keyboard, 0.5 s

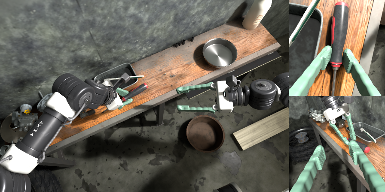R 94 656 243, -97 24 4, 4 -2 100, 48. L -118 782 303, 29 91 30, 48 13 -87, 22. Camera 805, -5 93 37, 100 5 0

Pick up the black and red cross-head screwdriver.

R> a25 f3 s7 i9 q3 j1 L> d10 r44 s29 i1 e10 l3 x22
